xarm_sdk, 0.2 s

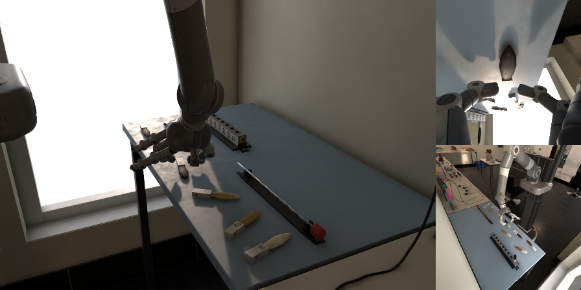R 508 137 23, 3 57 -82, -95 27 15, 31, tips 0 -28 158, 30 125 157, 0 26 161, -30 122 160. Camera 130 -786 500, 43 81 -40, 88 -48 -2
arm.set_servo_cartesian([508.2, 137.1, 22.9, 170.0, 33.2, -111.1])
arm.set_gripper_position(173)
arm.move_thumb(0.0, -28.4, 157.9)
arm.move_index(30.3, 124.7, 157.0)
arm.move_middle(0.0, 26.0, 160.5)
arm.move_ring(-30.3, 121.7, 159.7)

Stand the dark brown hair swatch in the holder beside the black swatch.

arm.set_servo_cartesian([508.4, 137.1, 11.8, 170.1, 33.2, -111.1])
arm.set_gripper_position(72)
arm.move_thumb(0.0, -19.4, 157.9)
arm.move_index(30.3, 124.9, 157.8)
arm.move_middle(0.0, 14.0, 160.5)
arm.move_ring(-30.3, 125.2, 156.4)
